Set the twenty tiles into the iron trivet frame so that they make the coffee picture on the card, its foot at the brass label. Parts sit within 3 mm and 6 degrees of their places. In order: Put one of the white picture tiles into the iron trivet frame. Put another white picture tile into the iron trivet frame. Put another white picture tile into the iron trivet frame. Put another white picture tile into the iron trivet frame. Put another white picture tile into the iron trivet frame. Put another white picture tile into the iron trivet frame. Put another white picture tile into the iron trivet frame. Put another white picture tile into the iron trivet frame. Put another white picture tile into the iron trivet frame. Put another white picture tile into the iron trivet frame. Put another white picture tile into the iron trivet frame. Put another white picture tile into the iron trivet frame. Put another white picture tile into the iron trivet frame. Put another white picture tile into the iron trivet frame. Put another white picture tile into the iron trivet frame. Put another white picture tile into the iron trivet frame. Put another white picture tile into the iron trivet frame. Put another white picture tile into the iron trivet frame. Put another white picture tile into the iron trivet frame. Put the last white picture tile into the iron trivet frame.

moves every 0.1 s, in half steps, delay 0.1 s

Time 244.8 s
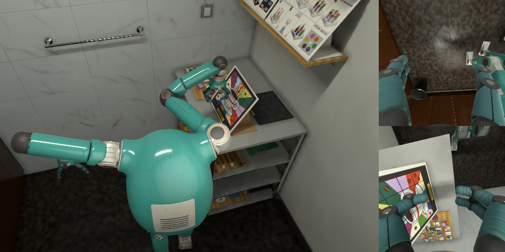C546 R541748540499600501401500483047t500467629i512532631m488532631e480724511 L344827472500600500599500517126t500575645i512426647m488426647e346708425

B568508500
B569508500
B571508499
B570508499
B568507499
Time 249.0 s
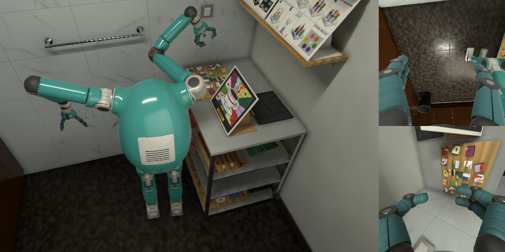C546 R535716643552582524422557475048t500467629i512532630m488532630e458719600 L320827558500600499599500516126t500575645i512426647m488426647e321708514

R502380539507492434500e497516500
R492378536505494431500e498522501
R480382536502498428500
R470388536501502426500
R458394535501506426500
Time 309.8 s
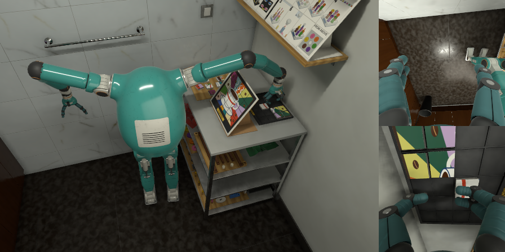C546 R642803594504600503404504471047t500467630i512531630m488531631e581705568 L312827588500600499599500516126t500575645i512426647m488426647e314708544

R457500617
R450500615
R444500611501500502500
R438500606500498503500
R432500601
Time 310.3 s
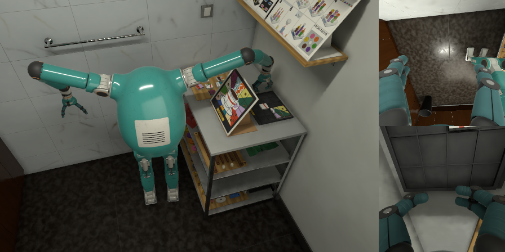C546 R630803624503600502404503471047t500468630i512531630m488531631e582706578 L312827588500600499599500516126t500575645i512426647m488426647e314708544

R423502597
R417500589
R409500585500500503500
R401500574
R395500564
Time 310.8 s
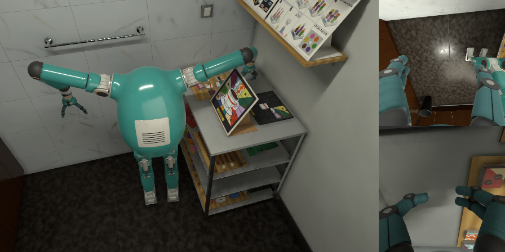C546 R605803652502600501405502470047t500468630i512531630m488531631e582711587 L312827588500600499599500516126t500575645i512426647m488426647e314708544

R390500554
R386500545498500501500
R383500532
R380500525
R377500514500498503500e494508528
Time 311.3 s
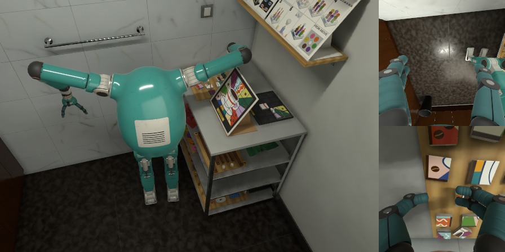C546 R575803664502600500405502469047t500468630i512531630m488531631e582715594 L312827588500600499599500516126t500575645i512426647m488426647e314708544

R378500506e492508532
R376500500e488508537
R379502490498500501500e488512540
R377500484
R383502479
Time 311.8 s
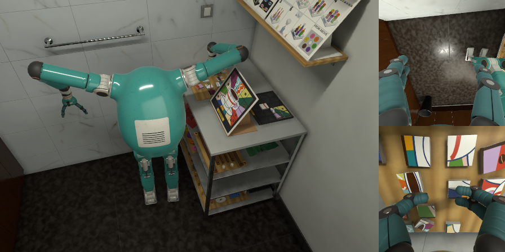C546 R541803663502600499405501468047t500468630i512531630m488531631e579718604 L312827588500600500599500516126t500575645i512426647m488426647e314708544

R396508480500500503500
R411516480
R439518487498500501500
R463516491
R482510493
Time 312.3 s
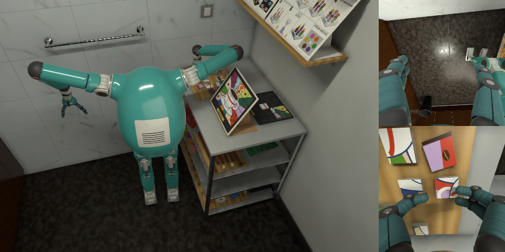C546 R519805658502600499405501468047t500468630i512531630m488531631e575724615 L312827588500600499599500516126t500575645i512426647m488426647e314708544

hold
hold
hold
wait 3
R500510500498500501500
R499520498
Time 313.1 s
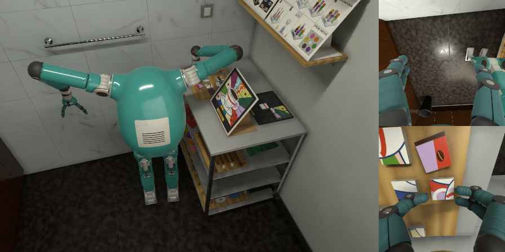C546 R517806658501600499405501468047t500468630i512531630m488531631e574725616 L312827588500600500599500516126t500575645i512426647m488426647e314708544

R499522498
R500516500
R500508500
hold
hold
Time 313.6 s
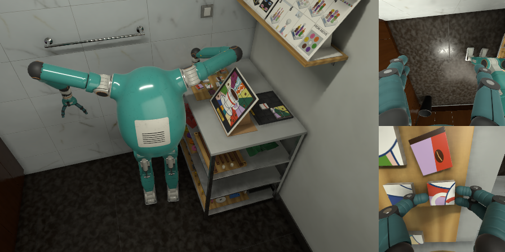C546 R517811657501600498405500468047t500468630i512531630m488531631e574727617 L312827588500600499599500516126t500575645i512426647m488426647e314708544

Rt500507500i500492500m500492500
Rt500500501i500499500m500499500
Rt500503499i500497499m500496499
hold
Rt500504498i500497499
R500500500i500497500
R500492500
R500480500
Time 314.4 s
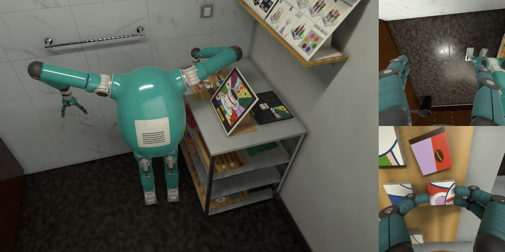C546 R517810657501600498405500468041t500470629i512528630m488528630e574727617 L312827588500600499599500516126t500575645i512426647m488426647e314708544

R508470501500502500500t500504499m500497500
R525464503500506500500
R548468506501512502500t500505499i500496499m500495499
R573478506501520502500t500506498i500495498
R599488504498528501500
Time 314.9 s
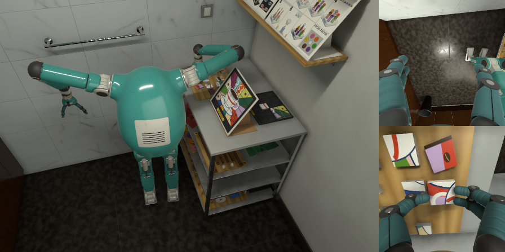C546 R522803658500600498404500473041t500470630i512528631m488528631e576722612 L312827588500600500599500516126t500575645i512426647m488426647e314708544

R620496501498534501500t500507497i500494498m500494498
R630498495500538500500
R633500488500540500500t500508497i500493498m500493498
R632500481500540500500
R628500472500538500500t500510496i500492497m500492497
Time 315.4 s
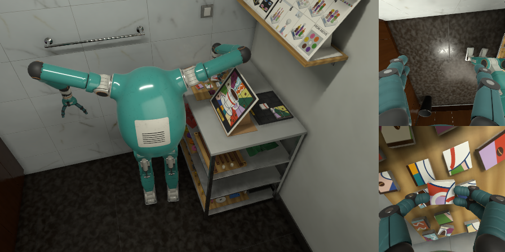C546 R554802658498600498400498505041t500470630i512528631m488528631e582715595 L312827588500600500599500516126t500575645i512426647m488426647e314708544

R625500462500538500500
R622500451502540499500
R619500441502540499500t500511496i500491497m500491497e499480450
R614498432500538500500
R605498424501538502500
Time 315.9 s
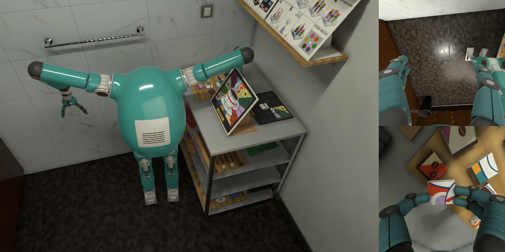C546 R587802647498600499409498541041t500470630i512528631m488528631e582708582 L312827588500600499599500516126t500575645i512426647m488426647e314708544

R599498413500540500500
R591500405500538500500
R583500398500538500500
R575500391502540499500e491486456
R564500387502538499500e493490455
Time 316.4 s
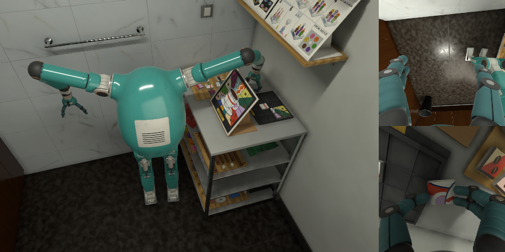C546 R614802623496600501430497571040t500470630i512528631m488528631e580702571 L312827588500600500599500516126t500575645i512426647m488426647e314708544

R559500381500538500500e493490458
R554498377500540500500e492492461
R545504385500536500500e493498462
R534510400500530500500
R524514423500522500500
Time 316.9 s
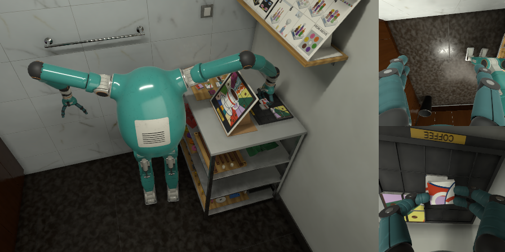C546 R629802592497600503459496591040t500470630i512528631m488528631e578700559 L312827588500600499599500516126t500575645i512426647m488426647e314708544

R515516448500514500500
R508512471500508500500
hold
hold
hold
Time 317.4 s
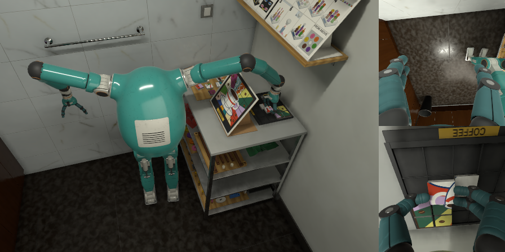C546 R633805579497600504471495596040t500470630i512528631m488528631e579702556 L312827588500600499599500516126t500575645i512426647m488426647e314708544

hold
hold
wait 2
R499510498501500502500
R499520496502500503500
R500520497
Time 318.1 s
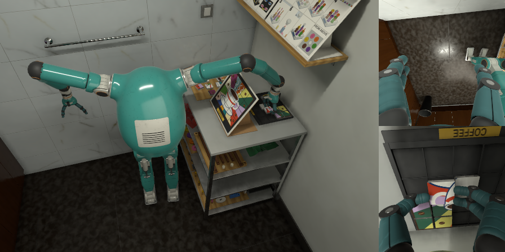C546 R633807579497600504471495596040t500470630i512528631m488528631e579702556 L312827588500600499599500516126t500575645i512426647m488426647e314708544

R500514500
R500508500
R500506497
hold
hold
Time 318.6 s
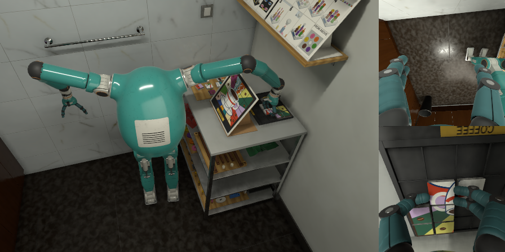C546 R633810579496600505471494596040t500470630i512528631m488528631e580705557 L312827588500600500599500516126t500575645i512426647m488426647e314708544

hold
Rt500506498i500495499m500495499
Rt500499500i500499500m500499500
R500498500t500498500i500502500m500502500
Rt500497500i500503500m500503500
Rt500497500i500504500m500504500
Ri500502500m500502500
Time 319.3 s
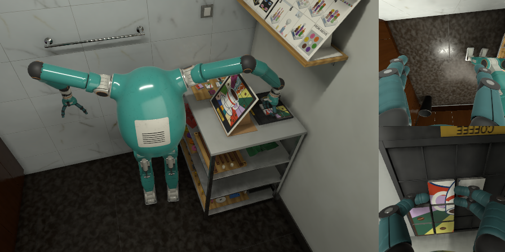C546 R633810579496600505471494596043t500469630i512529631m488529631e580704557 L312827588500600499599500516126t500575645i512426647m488426647e314708544

hold
hold
R500494500
R500484500
R498476507500498500500
R494472522500492500500
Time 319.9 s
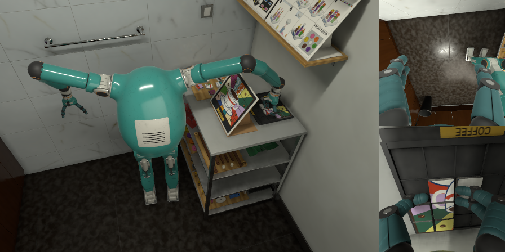C546 R633807579496600505471494596047t500467630i512531631m488531631e579704557 L312827588500600499599500516126t500575645i512426647m488426647e314708544

R487474545500482500500e494490502
R480482566500470500500e499494511
R471490586500460500500e504498525
R461498603497452500500e507502532
R452502611497446500500
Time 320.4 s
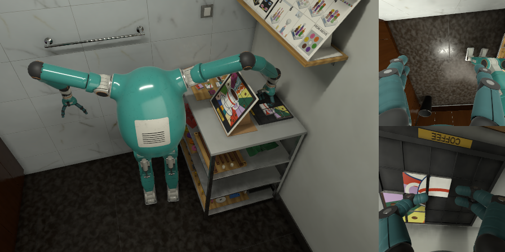C546 R628802595495600504447494585047t500467630i512531631m488531631e579701559 L312827588500600500599500516126t500575645i512426647m488426647e314708544

R446500610500444500500
R438500603500446500500
R430500599499446498500
R422500596499444498500e508514529
R416500588502446499500
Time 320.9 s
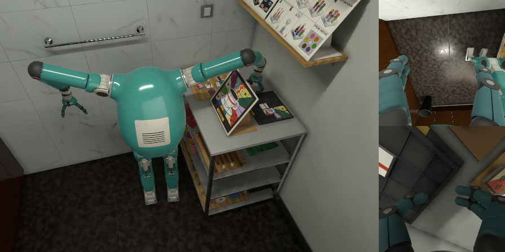C546 R611803623495600499412496547047t500467630i512531631m488531631e581703570 L312827588500600499599500516126t500575645i512426647m488426647e314708544

R407500579502446499500
R400502567500446500500
R394500559500446500500
R388500548502444499500
R384500537502446499500
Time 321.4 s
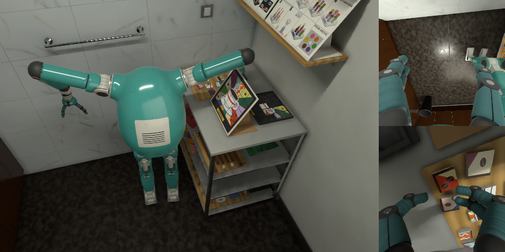C546 R584803642497600498400497497047t500467630i512531631m488531631e582706578 L312827588500600499599500516126t500575645i512426647m488426647e314708544

R381500526500446500500
R381500516500450500500
R379500507500458500500
R379500500502468499500
R378500493502480499500
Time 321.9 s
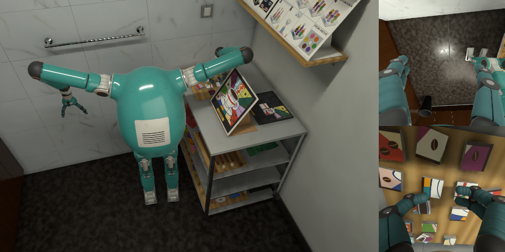C546 R552803647499600497412498453047t500467630i512531631m488531631e582710587 L312827588500600499599500516126t500575645i512426647m488426647e314708544

R387504489500490500500
R402512485
R426518486500500500500e490522549
R451518490e491512535
R472514494
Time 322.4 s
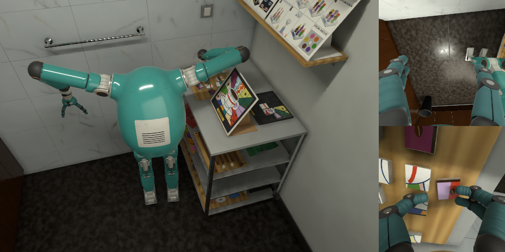C546 R528805644501600498415500447047t500467630i512531631m488531631e580717601 L312827588500600499599500516126t500575645i512426647m488426647e314708544

hold
hold
hold
hold
hold
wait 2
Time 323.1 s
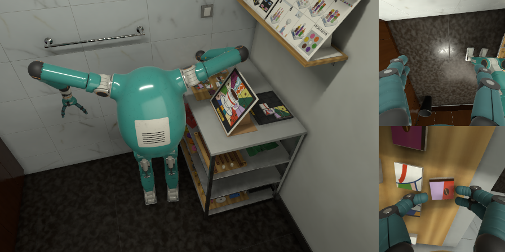C546 R524806643501600498415500447047t500467630i512531631m488531631e579718603 L312827588500600500599500516126t500575645i512426647m488426647e314708544

R500510497
R499520496
R499520498
R500514500
R500508500
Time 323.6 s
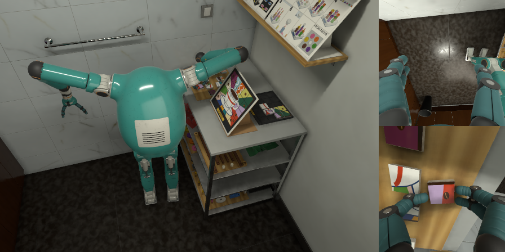C546 R524810642501600498415500447047t500467630i512531631m488531631e579719604 L312827588500600499599500516126t500575645i512426647m488426647e314708544

hold
hold
Rt500503499i500497499m500497499
Rt500511499i500489499m500489499
Rt500502499i500499499m500499499
Rt500503499i500498499m500498499
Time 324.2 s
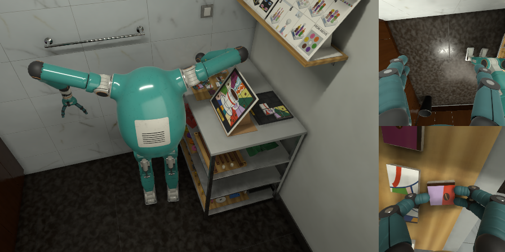C546 R524810642501600498415500447041t500470630i512528631m488528631e579720605 L312827588500600500599500516126t500575645i512426647m488426647e314708544

hold
Rt500505499i500497500m500497500
R500498500
R500486500
R503474500t500505498i500496499m500496499
R515466503
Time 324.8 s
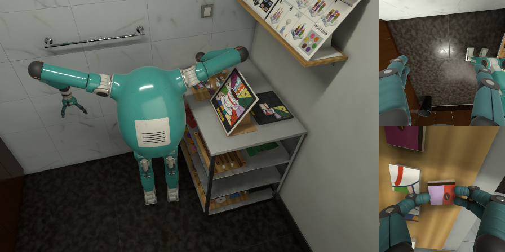C546 R524808642501600498415500447041t500471630i512528631m488529631e579719604 L312827588500600499599500516126t500575645i512426647m488426647e314708544

R532466508t500506497i500494498m500494498
R557472514500502500500
R580484519502504499500
R603492519502506499500t500508497i500493498m500493498
R616498516502506499500
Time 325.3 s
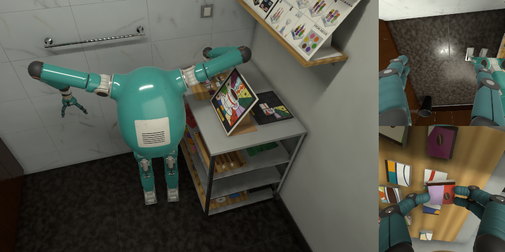C546 R539802646501600499414500449041t500471630i512528631m488528631e581714595 L312827588500600500599500516126t500575645i512426647m488426647e314708544

R625500512500506497500
R626500506500506497500t500510496i500492497m500492497
R626500499502506499500
R625500489502506499500t500511496i500491497m500491497
R622498479500506497500
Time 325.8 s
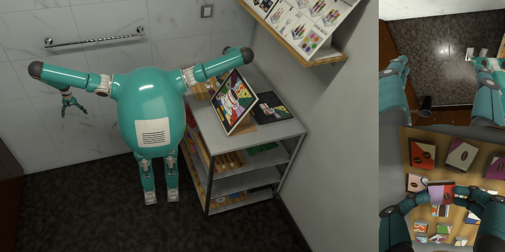C546 R572802648501600499411500454040t500471630i512528631m488528631e582709584 L312827588500600500599500516126t500575645i512426647m488426647e314708544

R620498468500504497500e501492472
R616500453500504497500e501494469
R610500443502506496500
R603500430500506497500
R596498421500506497500
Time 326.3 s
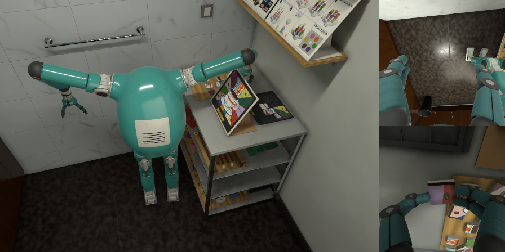C546 R604802637502600500409502459040t500471630i512528631m488528631e582706576 L312827588500600499599500516126t500575645i512426647m488426647e314708544

R585500411500506497500
R577500400500506497500
R565498394502506499500e493492452
R557498390500506497500e492496448
R549500386500506497500
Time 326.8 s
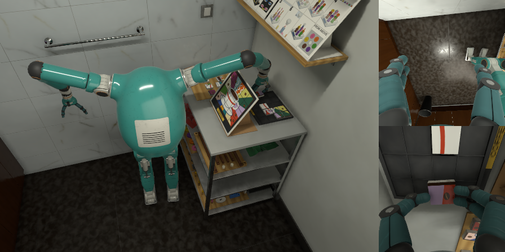C546 R625802611503600501407503464040t500471630i512528631m488528631e580703566 L312827588500600500599500516126t500575645i512426647m488426647e314708544

R542500381500506497500
R534500380
R527500381500504500500e487488467
R519506394500506500500e490486487
R515514412e496490501
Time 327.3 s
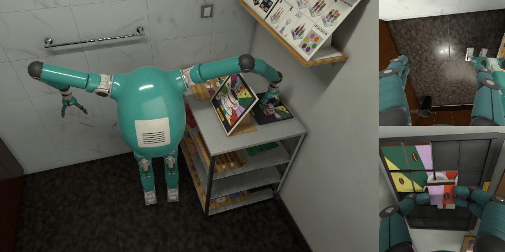C546 R634802582504600502405505468040t500471630i512528631m488528631e577701553 L312827588500600500599500516126t500575645i512426647m488426647e314708544

R509516437499502498500e499498506
R508512461499502498500e501502502
R503508480e502504499
Re502502499
hold
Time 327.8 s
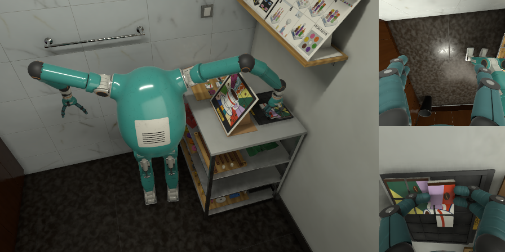C546 R637805567505600501404505471040t500471630i512528631m488528631e577700553 L312827588500600500599500516126t500575645i512426647m488426647e314708544

hold
hold
hold
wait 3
R499510498
R500520497
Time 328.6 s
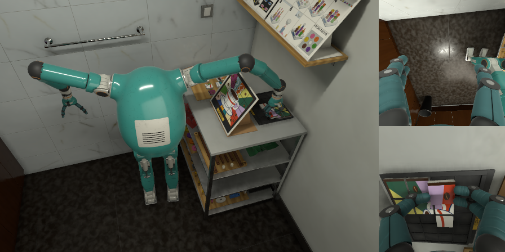C546 R637805567505600501404505471040t500471630i512528631m488528631e577700553 L312827588500600500599500516126t500575645i512426647m488426647e314708544

R500520497
R500514497498500501500
R499510498
R497506500
hold
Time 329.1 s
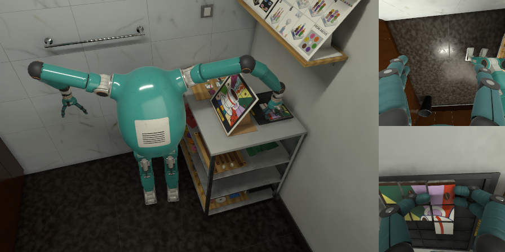C546 R637810566504600501404504471040t500471630i512528631m488528631e578703554 L312827588500600500599500516126t500575645i512426647m488426647e314708544

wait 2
R500502500t500509496i500493498m500493498
R500500500t500503499i500498499m500498499
Rt500499500i500501500m500501500
Rt500498500i500502500m500502500
Rt500496500i500504500m500504500
Ri500503500m500503500
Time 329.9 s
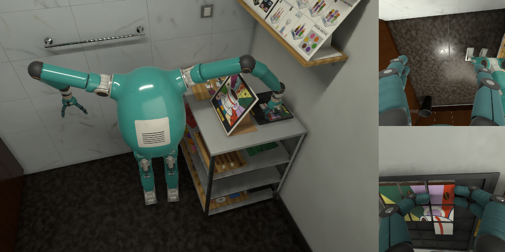C546 R636810566504600501404504471042t500470630i512529631m488529631e578703554 L312827588500600499599500516126t500575645i512426647m488426647e314708544

hold
Rt500500499
R500498500
R500488500
R500478503
R501472517
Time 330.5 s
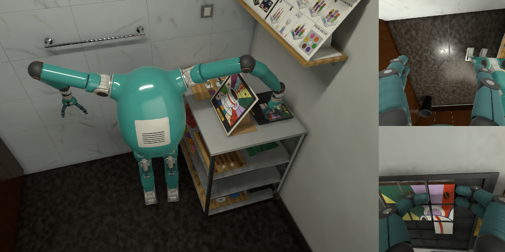C546 R636809566504600501404504471047t500467630i512532631m488532631e578702554 L312827588500600499599500516126t500575645i512426647m488426647e314708544

R501472534
R501480560501500502500
R502488584
R500494608501502502500
R496498622
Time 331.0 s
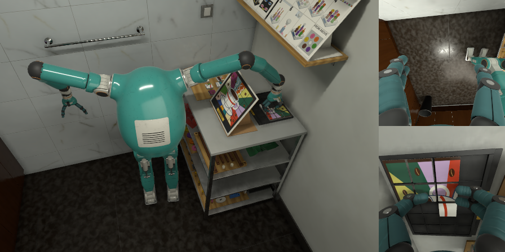C546 R637803579504600501404504471047t500467629i512532631m488532631e578699559 L312827588500600499599500516126t500575645i512426647m488426647e314708544

R490500627501500502500e515518552
R482502627501500502500e514522547
R480500627e512524549
R474500626501500502500e511528550
R466500623
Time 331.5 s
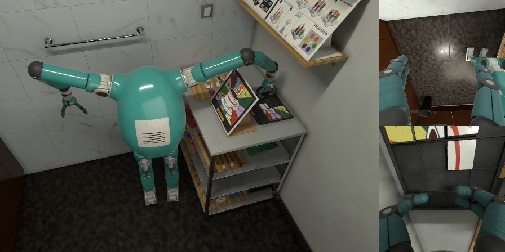C546 R633803613503600501404503472047t500467629i512532631m488532631e581704574 L312827588500600499599500516126t500575645i512426647m488426647e314708544

R457500621
R451500616501502502500
R443502615
R436502610
R428500606501500502500
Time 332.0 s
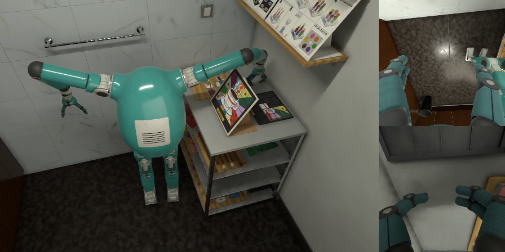C546 R621803645502600501404502472047t500467629i512532631m488532631e583712587 L312827588500600499599500516126t500575645i512426647m488426647e314708544

R420498600
R413500593
R405500586501500502500
R400500580e484514551
R397500572501500502500e480512553
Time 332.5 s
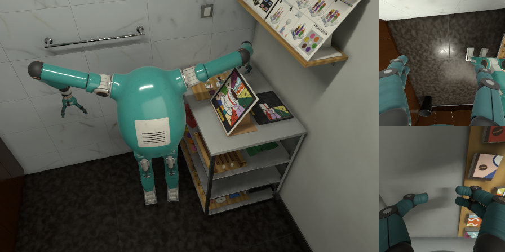C546 R598803671501600502404501472047t500467629i512532631m488532631e581721601 L312827588500600499599500516126t500575645i512426647m488426647e314708544

R389500569
R386504558501500502500
R385498554
R381500546501502502500
R379500540
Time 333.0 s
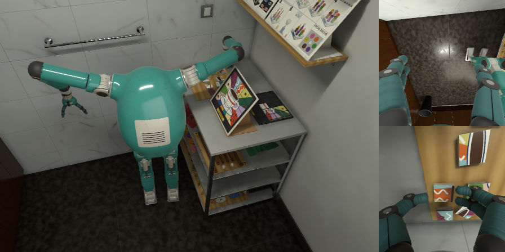C546 R568803688501600502404501472047t500467629i512532631m488532631e575724615 L312827588500600499599500516126t500575645i512426647m488426647e314708544

R379500536501500502500
R378502531
R390508524501500502500
R409516517
R435518510
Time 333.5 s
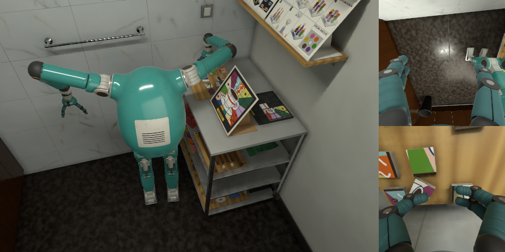C546 R539803697500600503404501473047t500467629i512532631m488532631e565729628 L312827588500600499599500516126t500575645i512426647m488426647e314708544

R461516505500500503500
R481510502
hold
hold
hold
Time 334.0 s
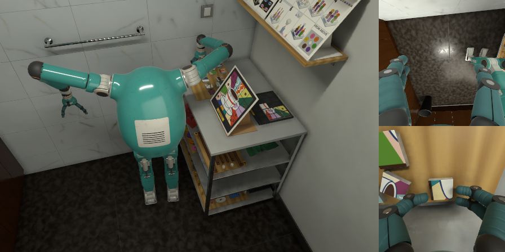C546 R526807699499600503404500473047t500467629i512532631m488532631e561731632 L312827588500600500599500516126t500575645i512426647m488426647e314708544

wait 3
R501510502e497496502
R500520503502500499500
R500522503
R501516502
R503508500
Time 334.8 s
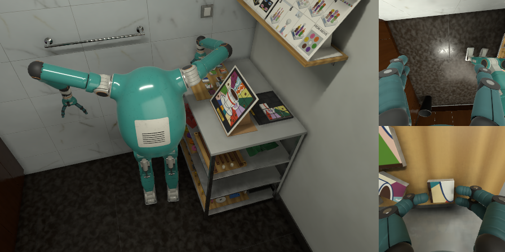C546 R526809699500600504404501473047t500467629i512532631m488532631e560731633 L312827588500600499599500516126t500575645i512426647m488426647e314708544

hold
hold
hold
Rt500507500i500492500m500492500
Rt500500501i500500499m500499500
Rt500502499i500498499m500498499
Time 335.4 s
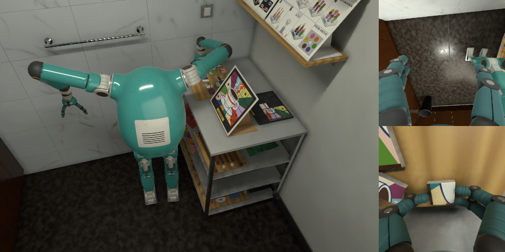C546 R526811699500600504404501473042t500470630i512529631m488529631e560732633 L312827588500600500599500516126t500575645i512426647m488426647e314708544

Rm500500499
Rt500504498i500496499m500497499
R500500500t500504499
R500492500
R500480500
R506468498500496500500m500497499
